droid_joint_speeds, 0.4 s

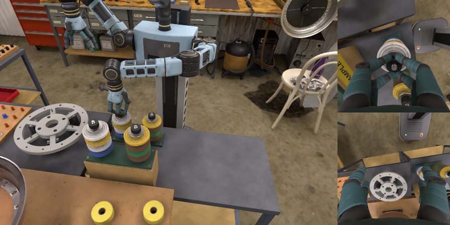R joints 13 136 16 108 -36 100 114, 329 -315 1168, 0 0 -100, 0 100 0, 112, tips 19 -66 131, 19 66 131, -19 66 131, -19 -66 131. L joints 102 -3 -96 67 -76 89 -119, 475 -79 946, 0 0 -100, -99 14 0, 4, tips 20 9 128, 19 -11 129, -19 -1 126, -19 8 128. Torso joints 623. Base. Camera 1119 346 1610, -71 -21 -67, -29 96 1

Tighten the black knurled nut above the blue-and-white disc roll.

[0.00, 0.00, 0.00, 0.00, 0.00, 0.00, 0.00, 0.00, 0.000, 0.000, 0.000, 0.000, 0.000, 0.000, 0.000, 0.000, 0.000, 0.000, 0.000, 0.000, -0.03, -0.01, 0.04, -0.01, -0.04, 0.03, -0.65, 1.00, 0.000, 0.000, 0.000, 0.000, 0.000, -0.002, 0.000, 0.000, 0.000, 0.000, 0.000, 0.000, 0.000, 0.000, 0.000, 0.000]
